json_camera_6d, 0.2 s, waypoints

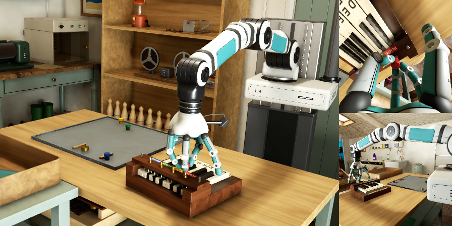R 45 138 1134, -6 96 27, -69 15 -71, 16, tips 0 -16 146, 89 -29 145, 9 13 146, -9 13 146, -89 -29 145. Base. Camera 1358, 5 -96 -26
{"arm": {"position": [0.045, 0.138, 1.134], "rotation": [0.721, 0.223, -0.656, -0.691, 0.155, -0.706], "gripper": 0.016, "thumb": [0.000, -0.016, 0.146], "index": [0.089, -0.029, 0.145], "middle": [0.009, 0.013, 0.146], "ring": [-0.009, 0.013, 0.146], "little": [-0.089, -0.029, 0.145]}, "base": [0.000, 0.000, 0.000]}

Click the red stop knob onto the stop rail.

{"arm": {"position": [0.044, 0.144, 1.136], "rotation": [0.721, 0.223, -0.656, -0.691, 0.154, -0.706], "gripper": 0.002, "thumb": [0.000, -0.005, 0.139], "index": [0.089, -0.029, 0.145], "middle": [0.003, 0.004, 0.140], "ring": [-0.003, 0.003, 0.140], "little": [-0.089, -0.029, 0.146]}, "base": [0.000, -0.001, 0.000]}
